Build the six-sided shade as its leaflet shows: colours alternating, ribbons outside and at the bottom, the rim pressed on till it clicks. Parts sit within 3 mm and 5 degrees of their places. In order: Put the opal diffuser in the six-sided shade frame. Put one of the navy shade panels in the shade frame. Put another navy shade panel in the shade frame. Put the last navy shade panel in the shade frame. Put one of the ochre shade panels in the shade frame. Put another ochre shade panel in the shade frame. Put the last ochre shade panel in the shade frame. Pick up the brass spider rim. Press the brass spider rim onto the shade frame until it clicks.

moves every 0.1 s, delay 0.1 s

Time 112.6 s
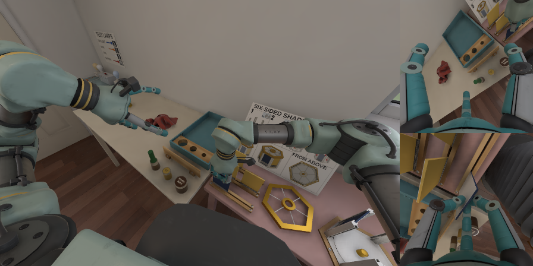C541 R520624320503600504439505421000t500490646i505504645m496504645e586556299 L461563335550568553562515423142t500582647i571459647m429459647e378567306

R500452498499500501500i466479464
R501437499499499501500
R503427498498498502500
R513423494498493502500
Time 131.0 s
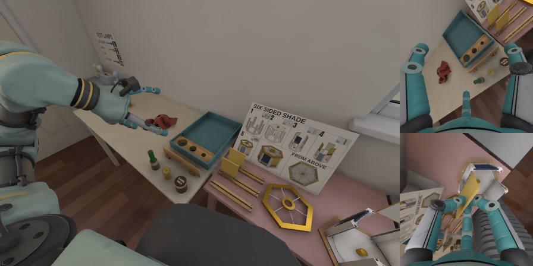C541 R643591280500600499439499421000t500491646i505505645m496504646e641546211 L461563335550568553562515423142t500582647i571459647m429459647e377567307

R498498499
hold
hold
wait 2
R499499500
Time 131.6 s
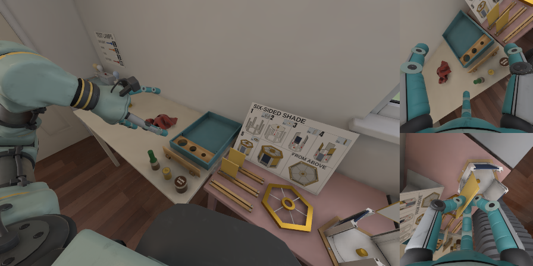C541 R643590280500600499439499421000t500491646i505505645m496504646e641546211 L461563335550568553562515423142t500582647i571459647m429459647e377567307

R499500502
R499502502
R499503501
R500504500
R500504499
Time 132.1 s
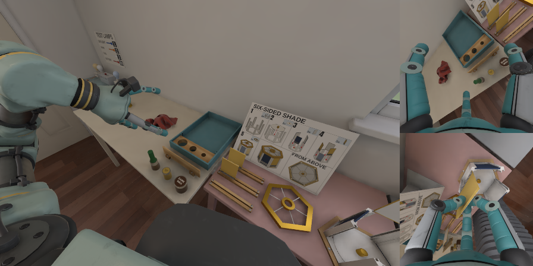C541 R643592281500600499439499421000t500491646i505505645m496504646e642546212 L461563335550568553562515423142t500582647i571459647m429459647e377567307

R500505499
R499505499
hold
R499501499
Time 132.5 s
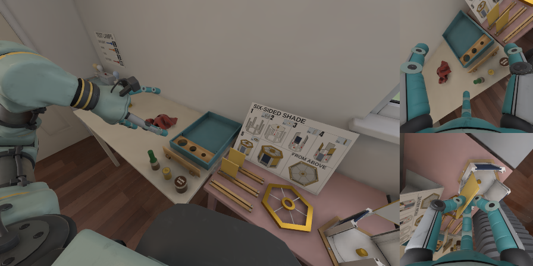C541 R643593281500600499439499421000t500491646i505505645m496504646e642547212 L461563335550568553562515423142t500582647i571459647m429459647e377567307

hold
hold
R499508499
R500518499
R500534499e501509499
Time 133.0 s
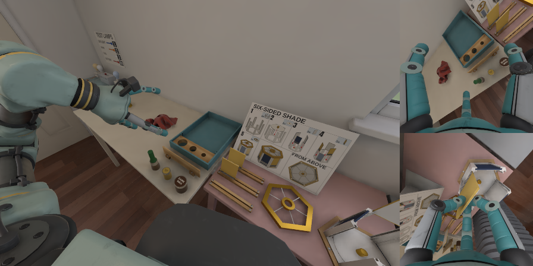C541 R643594281500600499439499421000t500491646i505505645m496504646e642547212 L461563335550568553562515423142t500582647i571459647m429459647e377567307

R500546499e501511498
R499554499
R499556499
R499550498
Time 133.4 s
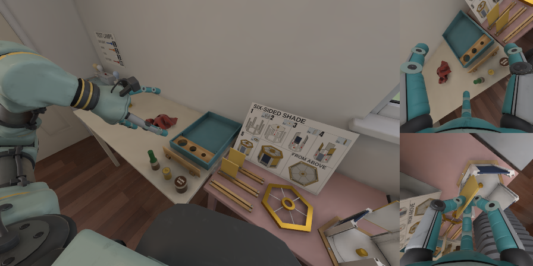C541 R643607281500600499439499421000t500491646i505505645m496504646e642551211 L461563335550568553562515423142t500582647i571459647m429459647e377567307

R499541498
R499529499
R499519499
hold
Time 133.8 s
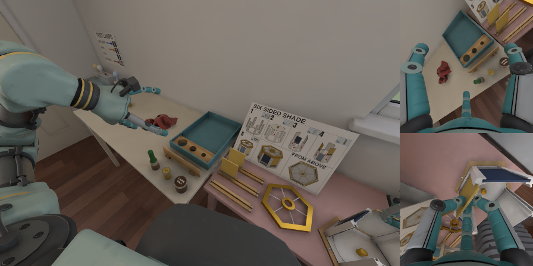C541 R643621281500600499439499421000t500491646i505505645m496504646e642555211 L461563335550568553562515423142t500582647i571459647m429459647e377567307

R500504499
hold
hold
hold
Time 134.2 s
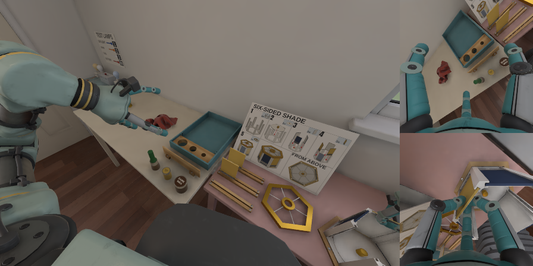C541 R643624281500600499439499421000t500491646i505505645m496504646e642555211 L461563335550568553562515423142t500582647i571459647m429459647e377567307

R499498499t500525484i472483475m528482474
R499497499t500509495i489493493m511493493
Rt500499500i501500500m499500500
Rt500498500i502501500m499501500
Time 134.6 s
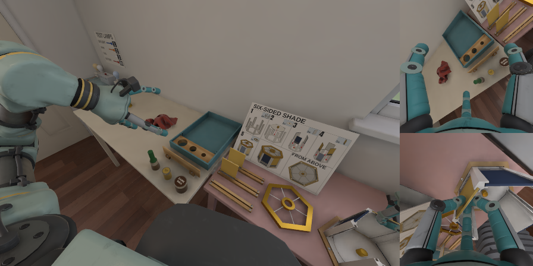C541 R643624281500600499439499421000t500490646i506505646m495505646e642556211 L461563335550568553562515423142t500582647i571459647m429459647e377567307

Rt500498499i502501499m498501499
Rt500497499i503502499m497501499
Rt500489500i509505501m489505500
Ri510505501
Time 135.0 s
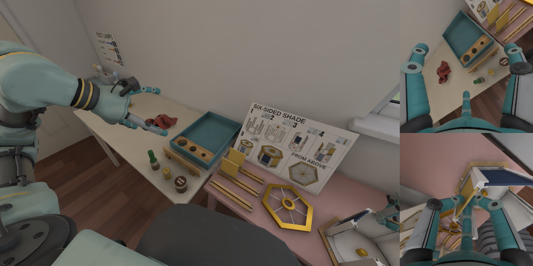C541 R643624281500600499439499421012t500484646i511508645m490507646e642555211 L461563335550568553562515423142t500582647i571459647m429459647e377567307

Rt500494500i508503501m491504501
Rt500499500
R499497499t500497500i506502500m494503500
R499490499
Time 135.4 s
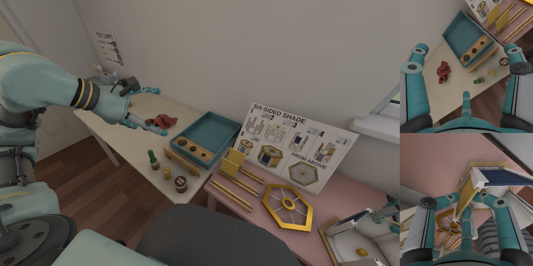C541 R643624281500600499439499421028t500477646i518511646m482511647e642555211 L461563335550568553562515423142t500582647i571459647m429459647e377567307

R499480500
R498466500
R492456503
R475457511
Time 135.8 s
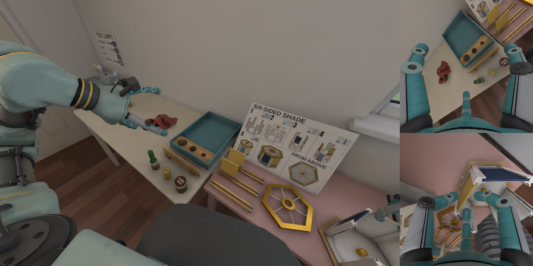C541 R642618281500600500439500421036t500474646i523513646m478513646e642554211 L461563335550568553562515423142t500582647i571459647m429459647e377567307

R456465520
R439478528500500500500e498483538
R429488533
R424495535501500499500
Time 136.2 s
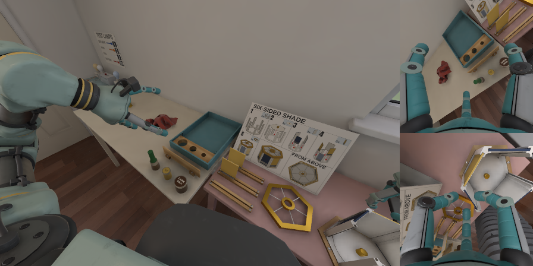C541 R627603291500600500439500420036t500474646i523513646m478513646e642544223 L460558337550568554562515423142t500582647i571459647m429459647e377562308

R421498535
R421499535
R421499535502499500500
R421499535
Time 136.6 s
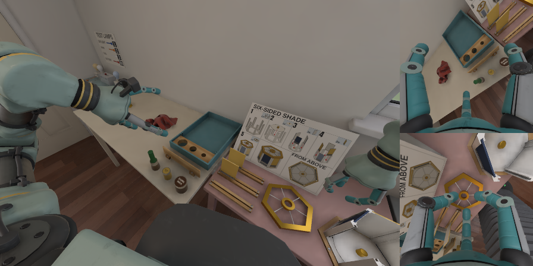C541 R606607299501600500439501421036t500474646i523513646m478513646e640547234 L461563335550568553562515423142t500582647i571459647m429459647e377567306

R421499535e469493572
R421499535501500500500e463494573
R421498536
R421498536502500500500
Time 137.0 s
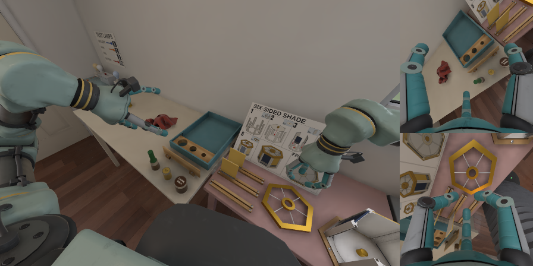C541 R581607310502600502439502420036t500474646i523513646m478513646e631544257 L461563335550568553562515423142t500582647i571459647m429459647e377567306

R421499536
R422499535
R423499535501500500500
R424499534
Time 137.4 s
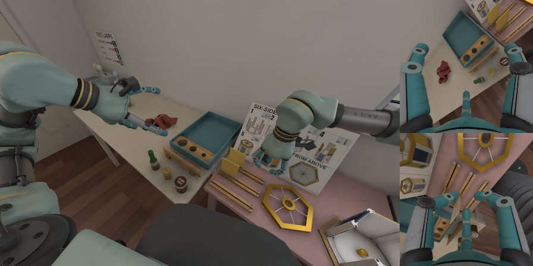C541 R557607322502600503440503420036t500474646i523513646m478513646e616544278 L461563335550568553562515423142t500582647i571459647m429459647e377567306

R429502532502500499500t500505500i497499500m504497500
R441511526
R456520520i497498500
R474526512t500503499i497498499m503498499
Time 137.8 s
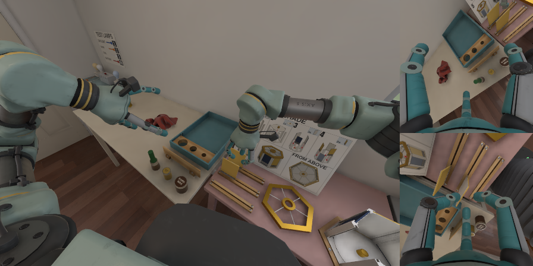C541 R534610333504600504439505421028t500479646i520512646m481511646e593546295 L461563335550568553562515423142t500582647i571459647m429459647e378567306

R487526506t500509496i489493495m512493494
R496521502t500502499i497499499m503498499
R499516500t500505498i493496497m507496497
Rt500494502i505503503m494504503
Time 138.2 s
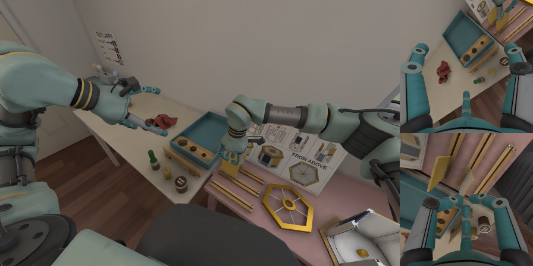C541 R531617335503600504439505421015t500484644i514508644m487507644e590550297 L461563335550568553562515423142t500582647i571459647m429459647e378567306

Rt500495502
Ri505503503
Rt500498501
hold
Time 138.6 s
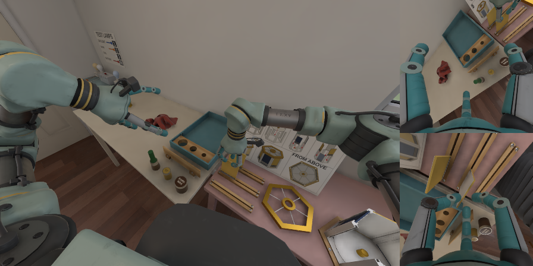C541 R531619335503600504439505421026t500479646i518510646m482511646e590552297 L461563335550568553562515423142t500582647i571459647m429459647e378567306

hold
hold
hold
R502499499
hold
hold
R501499498
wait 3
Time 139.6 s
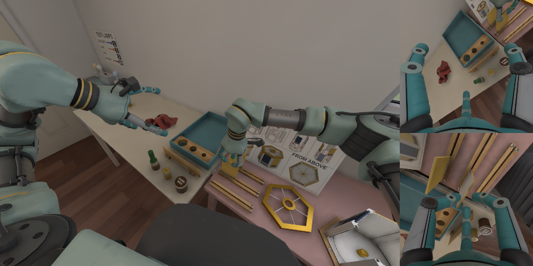C541 R531619335503600504439505421026t500479646i518510646m482511646e590552297 L461563335550568553562515423142t500582647i571459647m429459647e378567306

R501505498i499500500
R501511498t500504499i494497498m505497498
R502516498t500502500i499499500m501499500
R502517498t500506498i492495497m507495497
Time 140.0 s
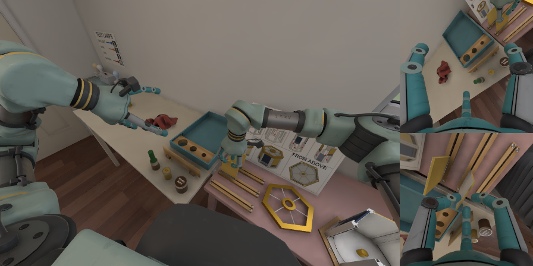C541 R531621335503600504439505421020t500481646i515509646m484509645e590554297 L461563335550568553562515423142t500582647i571459647m429459647e378567306

R502515499t500502501i499499501m500500501
R501511499t500503501i498499501m502499501
R501506499500501501500t500502501i499499502
Rt500505500i497498501m503499501
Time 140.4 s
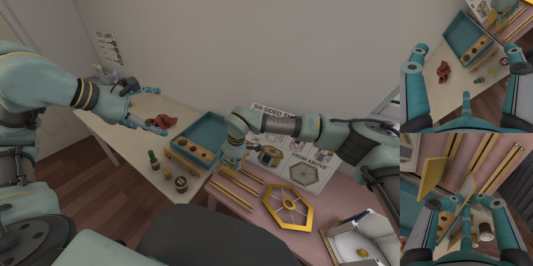C541 R532625335503600504439505421015t500484647i513507646m486508646e590556297 L461563335550568553562515423142t500582647i571459647m429459647e378567306

Rt500505500i496498500m503498501
R500499499500500500500t500505500i495497499m504498500
Rt500499500i499499500m505497500
Rt500499500m505497500
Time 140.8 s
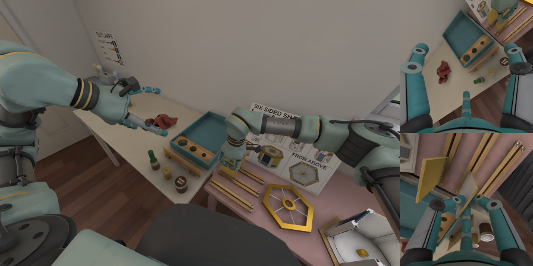C541 R532626335503600504439505421008t500489647i509506647m489507647e591557297 L461563335550568553562515423142t500582647i571459647m429459647e378567306

Rm505497499
R501499499m505496499
R501497499t500514492i482490488m516490488
R501490498t500526483i469482474m529483474
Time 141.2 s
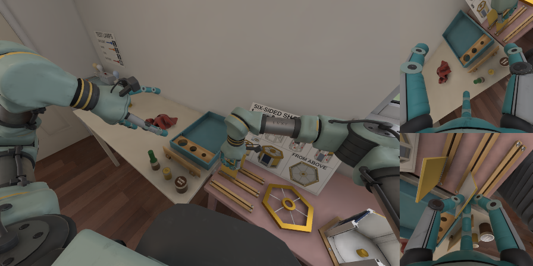C541 R532626335503600504439505421002t500488647i508504646m495504646e590557298 L461563335550568553562515423142t500582647i571459647m429459647e378567306

R500479498t500533476i463479462m535479461
R500463498i465480464m534480463
R500448498499500501500
R501433498498499501500t500530478
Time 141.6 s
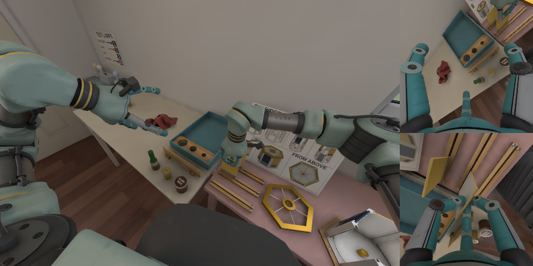C541 R532619335503600504439505421000t500490645i506504645m496504645e590554297 L461563335550568553562515423142t500582647i571459647m429459647e378567306

R504423497498498502500
R514421489498495502500
R527426478498492502500
R544442463498488501500
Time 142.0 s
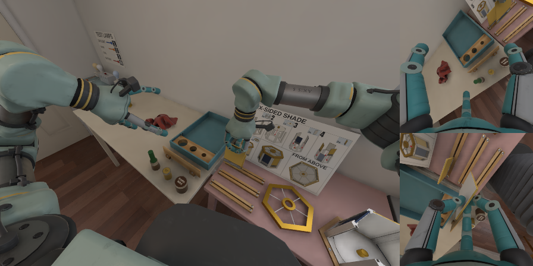C541 R534597333501600502441502419000t500490645i506504645m496504645e591539295 L461563335550568553562515423142t500582647i571459647m429459647e378567306

R557458453498485501500
R565475445498482500500
R569487442499481500500
R570495441499481500500
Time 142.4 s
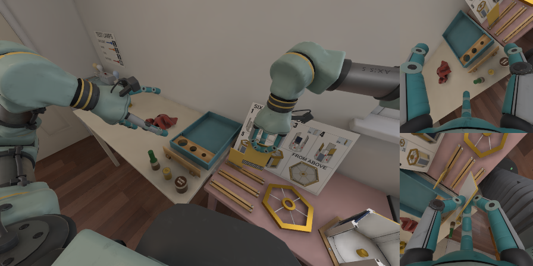C541 R553584317500600501457501410000t500490645i506504645m496504645e611529277 L461563335550568553562515423142t500582647i571459647m429459647e378567306

R571498440499481500500
R571500440499480500500
R571500440499480500500
R571500440499480500500
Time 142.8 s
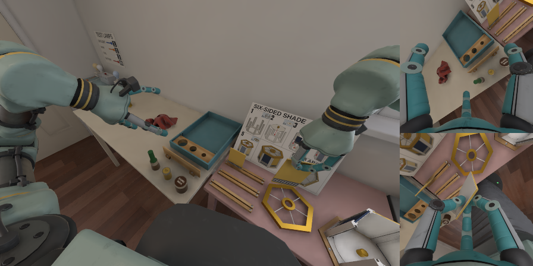C541 R572583302500600500475500403000t500490645i506504645m496504645e625529260 L461563335550568553562515423142t500582647i571459647m429459647e377567306

R571500440499481499500
R570500440500480499500
R570500440500480499500
R570500440499480500500
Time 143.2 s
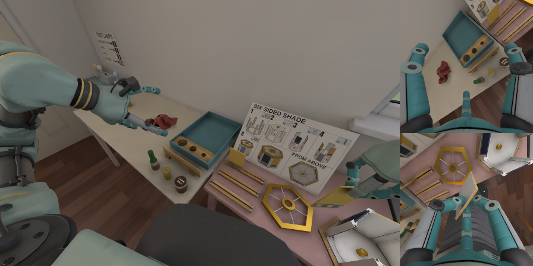C541 R597584281500600500498500400000t500490645i506504645m496504645e639536225 L461563335550568553562515423142t500582647i571459647m429459647e377567306

R570500441499481500500
R569500443499481500500
R567500445499482499500
R562500448499482499500
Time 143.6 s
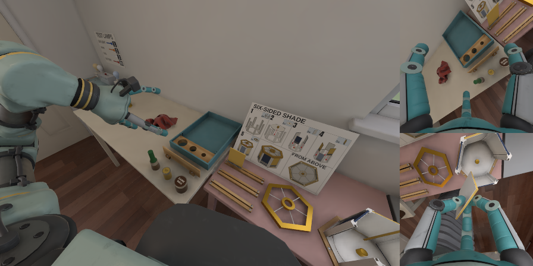C541 R617579268500600500517500401000t500490645i506504645m496504645e641540208 L461558337550568553562515423142t500582647i571459647m429459647e377562308

R556500452499484499500
R546502460499487500500
R536504469499490500500
R527505476499493500500
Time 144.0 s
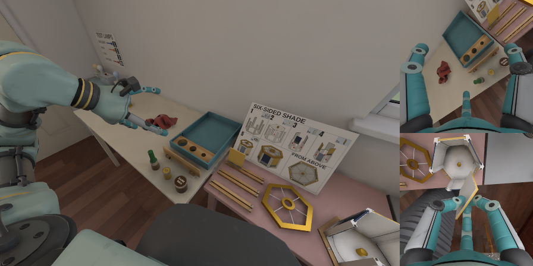C541 R635580252499600500535500406000t500490645i506504645m496504645e639555191 L461558337550568554562515423142t500582647i571459647m429459647e377562308

R518508484499495499500
R509510491
R504509496
R500508499e499501496
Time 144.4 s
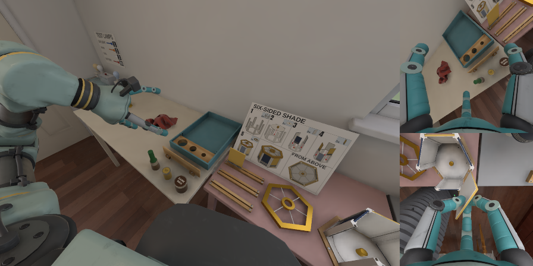C541 R639583249500600499539499408000t500490645i506504645m496504645e638556187 L461558337550568554562515423142t500582647i571459647m429459647e377562308

R500506499e500499496
R499505499e499498497
R499503499
hold
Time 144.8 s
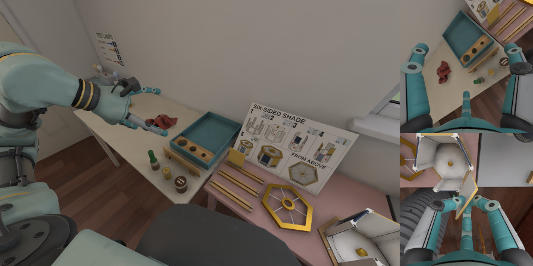C541 R640586249500600499539499408000t500490645i506504645m496504645e637557186 L461558337550568554562515423142t500582647i571459647m429459647e377562308

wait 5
R498498499
hold
hold
hold
hold
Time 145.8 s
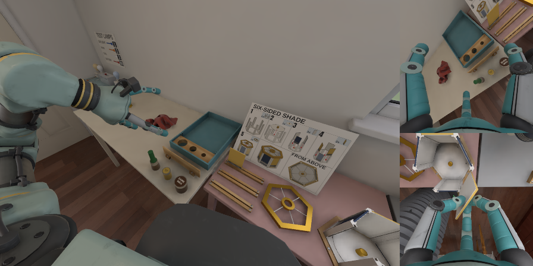C541 R639586249500600499539499408000t500490645i506504645m496504645e637557186 L461558337550568554562515423142t500582647i571459647m429459647e377562308

R500500500500501500500
R500501500
R500502500
R500503499501501500500
R500504499e500499497
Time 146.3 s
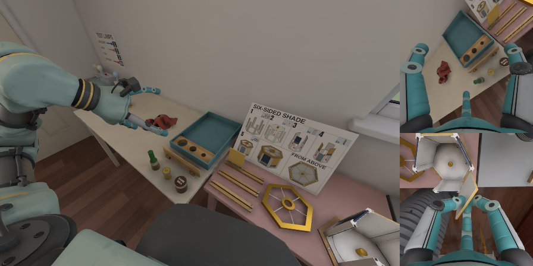C541 R640587249500600499538499407000t500490645i506504645m496504645e637557186 L461558337550568554562515423142t500582647i571459647m429459647e377562308

R499504499e499498497
R499505499e500496497
R499505499
hold
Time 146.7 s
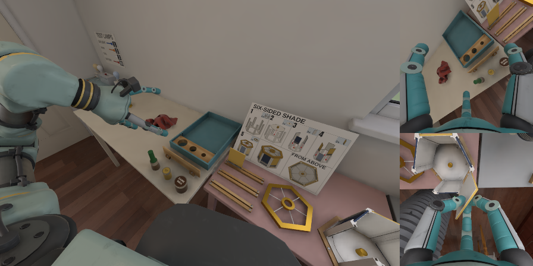C541 R640588249500600499537499407000t500490645i506504645m496504645e637557185 L461558337550568554562515423142t500582647i571459647m429459647e377562308

hold
hold
hold
R499508499
R500519499
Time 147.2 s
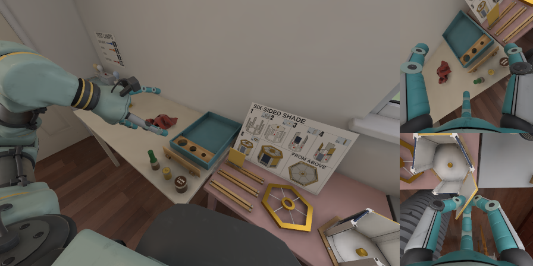C541 R640589249500600500537500407000t500490645i506504645m496504645e637556184 L461558337550568554562515423142t500582647i571459647m429459647e377562308

R500534499
R500546500
R499554500500500500500
R499557499e495512491
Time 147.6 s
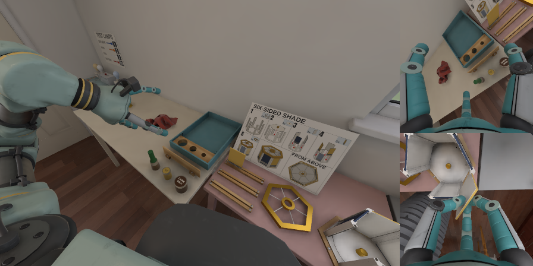C541 R640600249500600499537499407000t500490645i506504645m496504645e636559181 L461558337550568554562515423142t500582647i571459647m429459647e377562308

R498551499e497510495
R498541499e498508497
R499530499e499505499
R499519499e499504498
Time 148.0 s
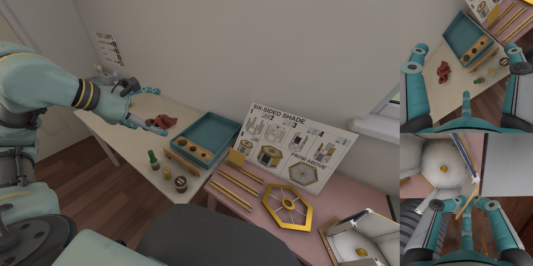C541 R640615249500600499537499407000t500490645i506504645m496504645e635561180 L461558337550568554562515423142t500582647i571459647m429459647e377562308

R499510499
hold
R499501499
hold
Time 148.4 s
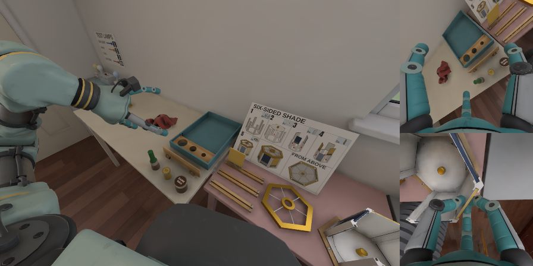C541 R640620249500600499537499407000t500490645i506504645m496504645e634562179 L461558337550568553562515423142t500582647i571459647m429459647e377562308

hold
Rt500524484i472484475m527483474
R500499499t500509496i489494493m511493493
Rt500499500i501500500m499500500
Rt500498500i502501500m499501500
Rt500497499i502501499m498501499
Rt500497499i503501499m497501499
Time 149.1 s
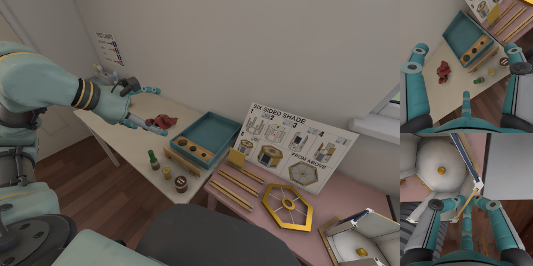C541 R640620249500600499537499407004t500488646i508505646m494505646e635562179 L461558337550568554562515423142t500582647i571459647m429459647e377562308

Rt500489500i509505500m489505500
Rt500490501i509505501m489505501
Rt500495501m491504502
R499497499t500498500i506503501m493503501
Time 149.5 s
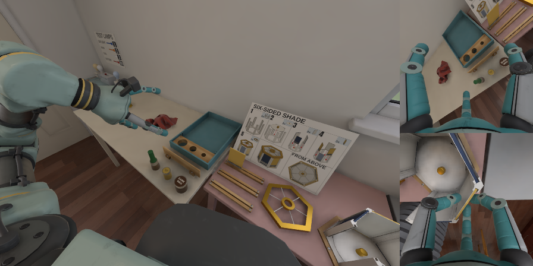C541 R640620249500600499537499407021t500478646i515509645m486509645e634562179 L461558337550568554562515423142t500582647i571459647m429459647e377562308

R499490499t500497501i506503501m494503501
R499480500t500497500
R498466501
R494456505500501500500
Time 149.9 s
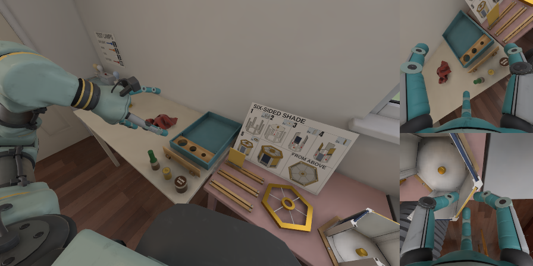C541 R640618249500600499537499407034t500475647i522512646m479512647e634562179 L461558337550568554562515423142t500582647i571459647m429459647e377562308

R481457519500506500500
R466465534500510500500
R453477549500514499500
R444487557501516499500
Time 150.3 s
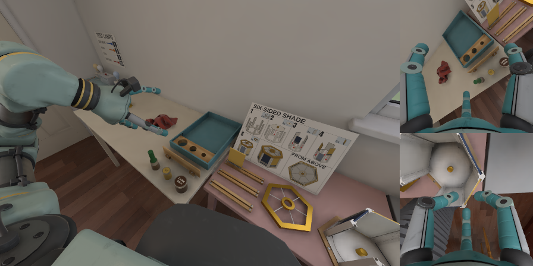C541 R634605256500600500531500405036t500474646i523513647m478513647e639556189 L461558337550568554562515423142t500582647i571459647m429459647e377562308

R440494561501518499500
R438498561501518500500e510467582
R438499562502519500500
R438499562502519501500
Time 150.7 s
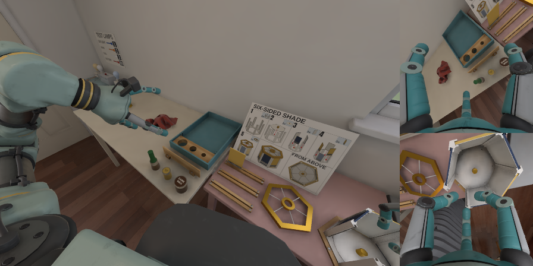C541 R618603272502600500516499401036t500474646i523513647m478513647e642549207 L461558337550568554562515423142t500582647i571459647m429459647e377562308

R438499562502519501500
R438499563502519501500
R437500563502518500500
R438499563502518500500
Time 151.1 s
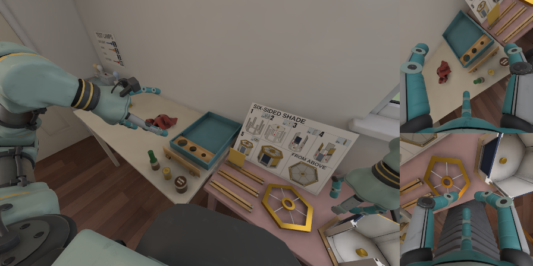C541 R600603292502600501496501400036t500474646i523513647m478513647e640542235 L461558337550568554562515423142t500582647i571459647m429459647e377562307

R438499562502518500500
R438499562502519501500e456497580
R438499562502519501500e451500576
R438499562502519501500
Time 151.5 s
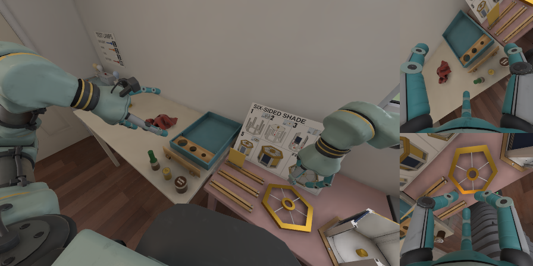C541 R580608310503600501476502403036t500474646i523513647m478513647e630545260 L461563335550568553562515423142t500582647i571459647m429459647e377567306

R439499562502518500500
R439499562502518500500
R440499561502518500500
R443501558502517500500t500504500i496498500m504498500
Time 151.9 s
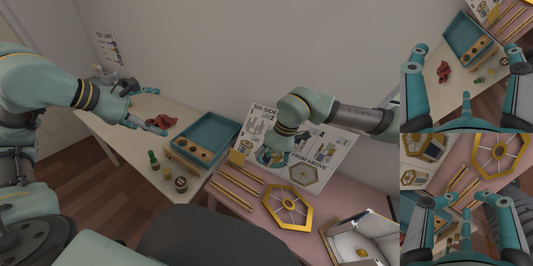C541 R562608330503600502457503410036t500474646i523513647m478513647e613545281 L461563335550568553562515423142t500582647i571459647m429459647e377567306

R452509549502515500500
R464519538502511500500t500500501i499499499m502499499
R479525524502507500500t500507498i490494496m510494496
R490527513t500502500i499499500m501499500
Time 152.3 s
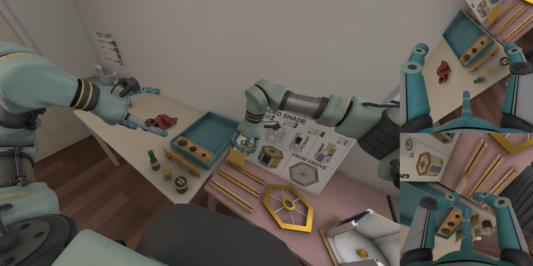C541 R546610346503600503442504419029t500477647i520511646m481511647e594548295 L461563335550568553562515423142t500582647i571459647m429459647e377567306

R497522505t500506498i493496498m507496497
R500517501t500498501i503502502m496502502
hold
hold
